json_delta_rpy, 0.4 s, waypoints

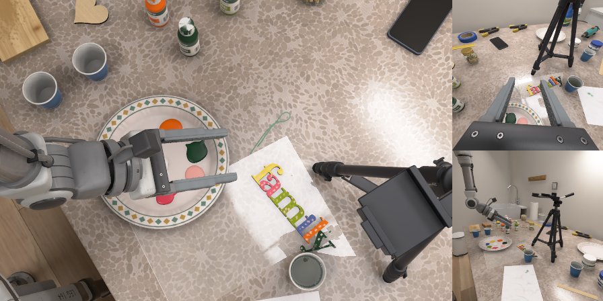R 517 5 921, 80 -28 -53, -36 -93 -5, 51. Camera 438 -121 1634, 12 18 -98, 84 -55 0

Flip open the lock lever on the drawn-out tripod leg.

{"arm": {"position": {"x": 71.5, "y": -82.2, "z": -87.7}, "rotation": {"roll": 10.1, "pitch": -0.7, "yaw": -10.2}}}
